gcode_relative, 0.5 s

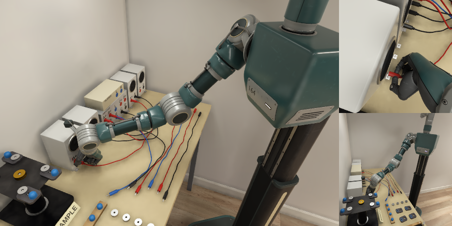R 645 -239 30, 57 10 -82, -53 -71 -46, 1, tips 18 35 105, 19 57 107, 7 45 64, -10 43 57, -22 41 52. Base. Camera 475 440 776, -22 -77 -60, -97 25 4

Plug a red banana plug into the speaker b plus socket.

G91 G1 X11.8 Y-7.4 Z2.5 A0.0 B0.0 C0.0 S0.0
M100 (thumb) 1.8 10.2 -9.7
M100 (index) 3.2 -9.4 -10.4
M100 (middle) 0.0 0.0 -1.1
M100 (ring) 0.1 0.9 -1.8
M100 (little) -0.6 1.0 -1.2
M100 (base) -0.2 0.2 0.0
